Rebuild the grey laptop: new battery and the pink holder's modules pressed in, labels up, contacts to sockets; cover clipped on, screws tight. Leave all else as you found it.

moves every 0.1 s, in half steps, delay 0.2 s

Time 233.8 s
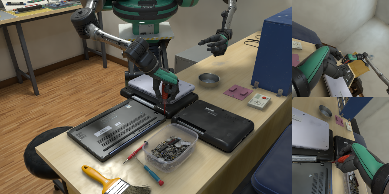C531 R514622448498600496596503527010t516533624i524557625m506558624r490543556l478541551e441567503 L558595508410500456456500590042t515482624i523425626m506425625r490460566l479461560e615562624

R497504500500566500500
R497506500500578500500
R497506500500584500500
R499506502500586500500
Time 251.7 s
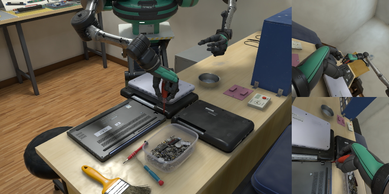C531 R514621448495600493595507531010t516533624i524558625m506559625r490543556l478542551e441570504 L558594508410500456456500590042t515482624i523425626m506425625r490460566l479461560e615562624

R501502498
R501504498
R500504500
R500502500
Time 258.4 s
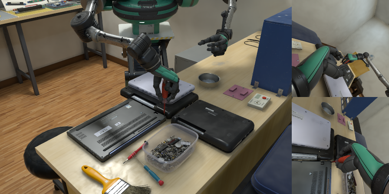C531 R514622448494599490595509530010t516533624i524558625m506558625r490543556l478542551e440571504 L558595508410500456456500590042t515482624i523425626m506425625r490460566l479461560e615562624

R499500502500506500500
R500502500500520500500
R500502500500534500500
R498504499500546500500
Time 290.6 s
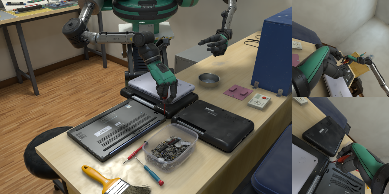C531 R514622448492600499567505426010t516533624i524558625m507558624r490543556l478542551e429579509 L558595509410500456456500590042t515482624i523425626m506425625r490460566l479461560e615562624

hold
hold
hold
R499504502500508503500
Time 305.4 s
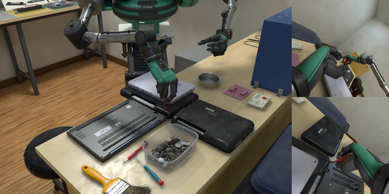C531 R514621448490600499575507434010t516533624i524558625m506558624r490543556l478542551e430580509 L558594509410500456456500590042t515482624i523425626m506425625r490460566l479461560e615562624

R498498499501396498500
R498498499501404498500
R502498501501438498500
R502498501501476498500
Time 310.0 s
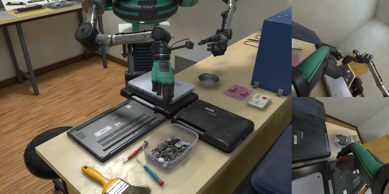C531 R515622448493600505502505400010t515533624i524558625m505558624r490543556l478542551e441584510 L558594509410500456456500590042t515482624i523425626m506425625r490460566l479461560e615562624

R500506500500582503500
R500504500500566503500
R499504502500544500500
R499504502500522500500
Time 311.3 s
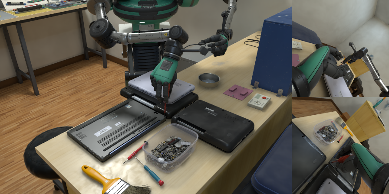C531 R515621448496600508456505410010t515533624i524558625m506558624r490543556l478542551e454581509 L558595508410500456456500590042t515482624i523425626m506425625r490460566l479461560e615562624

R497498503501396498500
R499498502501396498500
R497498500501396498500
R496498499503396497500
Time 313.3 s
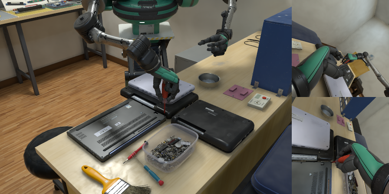C531 R514622448495600494595506531010t516533624i524558625m506558625r490543556l478542551e443572505 L558595508410500456456500590042t515482624i523425626m506425625r490460566l479461560e615562624

hold
hold
hold
R497500500
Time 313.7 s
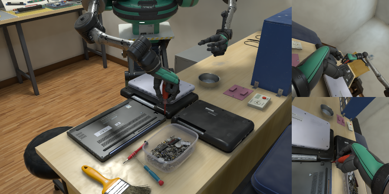C531 R515622448495600494595506531010t516533624i524558625m506558625r490543556l478542551e444573505 L558595508410500456456500590042t515482624i523425626m506425625r490460566l479461560e615562624

R496500502
hold
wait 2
R500502500500508500500
R501504498500520500500
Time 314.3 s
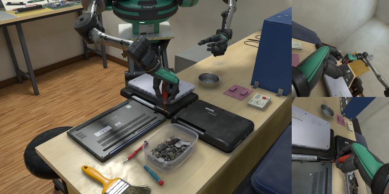C531 R514622448495600494595506531010t516533624i524558625m506558625r490543556l478542551e443573505 L558595508410500456456500590042t515482624i523425626m506425625r490460566l479461560e615562624

R501504498500534500500
R500506500500546500500
R500506500500560500500
R501504498500572500500
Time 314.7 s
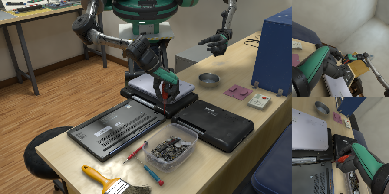C531 R515623448494600495598506517010t516533624i524558625m506558624r490543556l478542551e440574506 L558594509410500456456500590042t515482624i523425626m506425625r490460566l479461560e615562624

R501506498500582500500
R500506500501586498500
R499506502501586498500
R499504502500582500500
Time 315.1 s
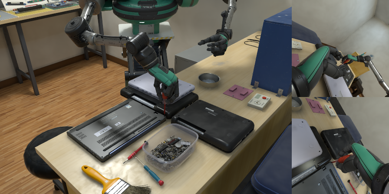C531 R515623448492600498595507468009t516533624i524558625m506558624r490543556l478542551e432578508 L558594509410500456456500590042t515482624i523425626m506425625r490460566l479461560e615562624

R500504500500572500500
R500506500500560500500
R499506502502540501500
R499504502502518501500
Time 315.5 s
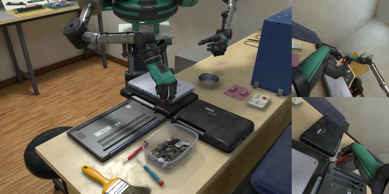C531 R515622448493600502562506422009t516533624i524558625m506558625r490543556l478542551e430580510 L558595509410500456456500590042t515482624i523425626m506425625r490460566l479461560e615562624

hold
hold
R499506502500504500500
R499506502500516500500
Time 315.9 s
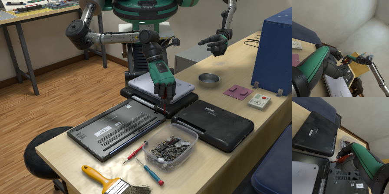C531 R514622448494600504547506412010t516533624i524558625m506558625r490543556l478542551e432581510 L558595509410500456456500590042t515482624i523425626m506425625r490460566l479461560e615562624

R500504500502530501500
R500506500502544501500
R500506500502558501500i499494498
R499506502502576501500
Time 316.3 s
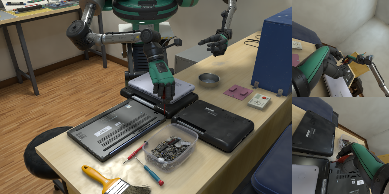C531 R514622448495600504537506407010t516533624i524558625m506558625r490543556l478542551e433582510 L558594509410500456456500590042t515482624i523425626m506425625r490460566l479461560e615562624

R499504502502590501500
R499504502499594502500
R500504503499588502500
R500504503500574503500
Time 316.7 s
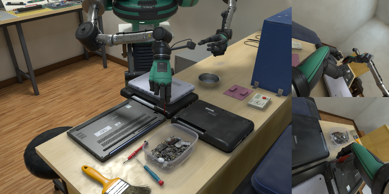C531 R514622448498600507486507401009t516533624i524557625m506558625r490543556l478542551e444583510 L558594509410500456456500590042t515482624i523425626m506425625r490460566l479461560e615562624

R500504503502558501500
R499504502502532501500
R500504500502512501500
hold
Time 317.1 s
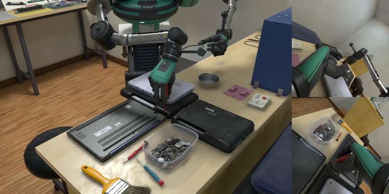C531 R514622448501600507437506423009t516533624i524557625m506558625r490543556l478542551e458582510 L558594509410500456456500590042t515482624i523425626m506425625r490460566l479461560e615562624

hold
R499498502
R499492502500492500500
R500492500500458500500
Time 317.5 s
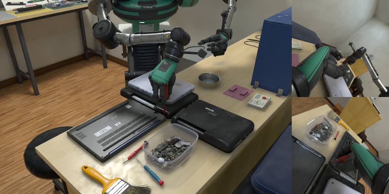C531 R514622448501600507433506426009t516533624i524557625m506558625r490543556l478542551e460582511 L558594509410500456456500590042t515482624i523425626m506425625r490460566l479461560e615562624

R503494500500420500500e428506493
R502498501500402503500
R499498502500398503500
R500502503500396500500
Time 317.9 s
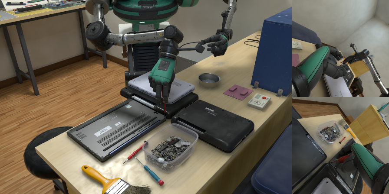C531 R515621448498600507465506406009t516533624i524557625m506558625r490543556l478542551e452583510 L558594508410500456456500590042t515482624i523425626m506425625r490460566l479461560e615562624

R502498501500396500500e425492501
R502498501500396500500
R499496502500396500500
R499496502500396497500
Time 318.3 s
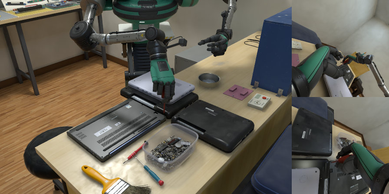C531 R514622448492600504538507408009t516533624i524557625m506558625r490543556l478542551e436582510 L558595508410500456456500590042t515482624i523425626m506425625r490460566l479461560e615562624

R499498502500398497500
R499500502498398499500
R497498500498396499500
R500498500500396500500
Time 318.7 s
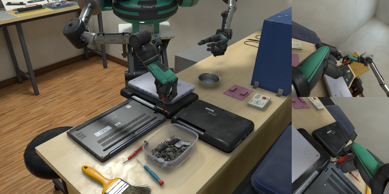C531 R514622449491600497591507458009t516533624i524557625m506558625r490543556l478542551e430579509 L558594509410500456456500590042t515482624i523425626m506425625r490460566l479461560e615562624

R500498500500404500500
R502498501500438497500
hold
hold
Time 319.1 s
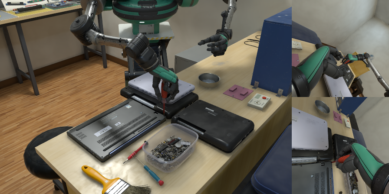C531 R514622448495600492596507526009t516533624i524557625m506558625r490543556l478542551e439575506 L558595508410500456456500590042t515482624i523425626m506425625r490460566l479461560e615562624

hold
hold
R500502500
R500506500
hold
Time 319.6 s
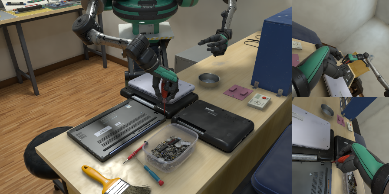C531 R514622449497600491595506531009t516533624i524557625m506558625r490543556l478542551e441574506 L558594508410500456456500590042t515482624i523425626m506425625r490460566l479461560e615562624

hold
hold
R500502500500506500500
R500502500500520500500t500514496
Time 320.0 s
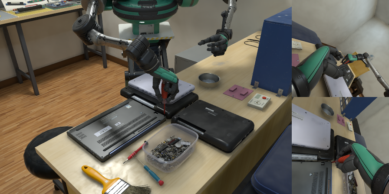C531 R514622449496600491595506530009t516533624i524557625m506558625r490543556l478542551e441575506 L558595508410500456456500590042t515482624i523425626m506425625r490460566l479461560e615562624

R501504498500534500500
R501504498500546500500
R501506498502560501500
R501506498500572500500
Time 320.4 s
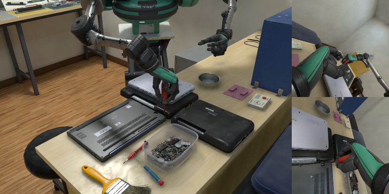C531 R514623448495600492598506518009t515533624i524557625m506558624r490543556l478542551e438576506 L558594509410500456456500590042t515482624i523425626m506425625r490460566l479461560e615562624

R501506498500580500500
R500506500500586500500
R500504500500586500500
R500504500500582500500
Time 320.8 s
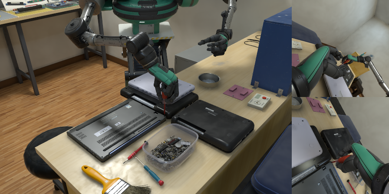C531 R515623448492600495595506469009t515533624i524557625m506558624r490543556l478542551e431579509 L558594509410500456456500590042t515482624i523425626m506425625r490460566l479461560e615562624

R501506498500572500500
R500506500500560500500
R500504500500540500500
R500504500502520501500
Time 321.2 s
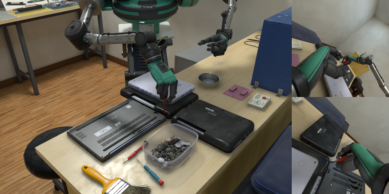C531 R515622448491600500562506422009t515533624i524557625m506558624r490543556l478542551e431582510 L558594509410500456456500590042t515482624i523425626m506425625r490460566l479461560e615562624

hold
hold
R499504502499502502500t501515495i498494497
R499506502499514502500
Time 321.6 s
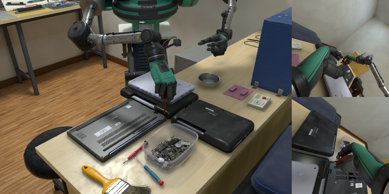C531 R515622448492600502546506412009t515533624i524557625m506558624r490543556l478542551e434583510 L558594509410500456456500590042t515482624i523425626m506425625r490460566l479461560e615562624

R498506499502528501500
R498504499502544501500
R500506500500560500500
R500506497500578500500
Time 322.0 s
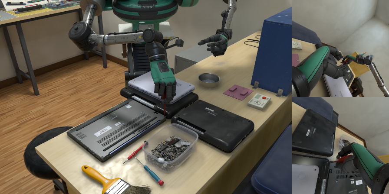C531 R515622448492600503537506407009t515533624i524557625m506558624r490543556l478542551e435583510 L558594509410500456456500590042t515482624i523425626m506425625r490460566l479461560e615562624

R500504497502590501500
R498504499502592501500
R498504499499588502500
R499504502499574502500
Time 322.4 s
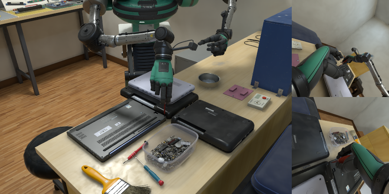C531 R515622448495600507486506401009t515533624i524557624m506558624r490543556l478542551e446584510 L558594509410500456456500590042t515482624i523425626m506425625r490460566l479461560e615562624

R499504502502558501500
R500504500502532501500
hold
R499504502499502502500
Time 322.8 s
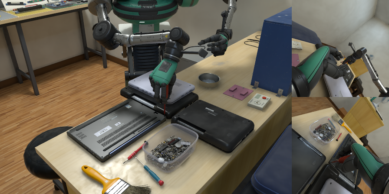C531 R514622448499600508437506422009t515533624i524557624m506558624r490543556l478542551e461582511 L558594509410500456456500590042t515482624i523425626m506425625r490460566l479461560e615562624

hold
hold
R500498500
R500492500503494500500e488488490
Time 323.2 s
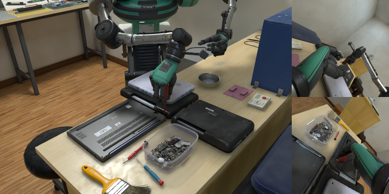C531 R515622448499600508433505426009t515533624i524557624m506558624r490543556l478542551e462582511 L558594509410500456456500590042t515482624i523425626m506425625r490460566l479461560e615562624

R500490500501458498500e451492484
R499494502500420500500e418504487
R499498504500402500500
R499500504501398498500
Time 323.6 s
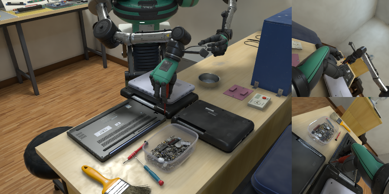C531 R515621447498600508442506418010t515533624i524557625m506558625r490543556l478542551e458581510 L558595508410500456456500590042t515482624i523425626m506425625r490460566l479461560e615562624

R500500503501396498500
R500500503501396498500
R499498502501396498500
R499496502500396497500
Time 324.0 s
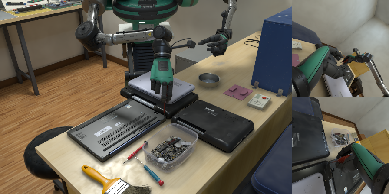C531 R514622448493600506511506401010t515533624i524557625m506558625r490543556l478542551e440582510 L558594509410500456456500590042t515482624i523425626m506425625r490460566l479461560e615562624

R500496500500396497500
R500498500500398497500
R498498499501398498500
R498498499501396498500
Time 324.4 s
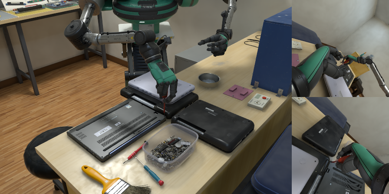C531 R514622448491600500576507435010t515533624i524557625m506558625r490543556l478542551e430581510 L558594509410500456456500590042t515482624i523425626m506425625r490460566l479461560e615562624

R500498500500396497500
R502498501500404497500
R502498501501438498500e547472484
R502498501501476498500
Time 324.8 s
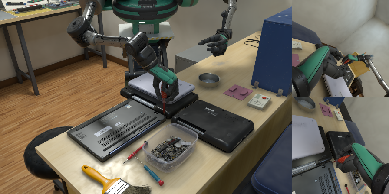C531 R514622448493600494600507504010t515533624i524557625m506558625r490543556l478542551e436577507 L558595508410500456456500590042t515482624i523425626m506425625r490460566l479461560e615562624

hold
hold
R498500499
hold
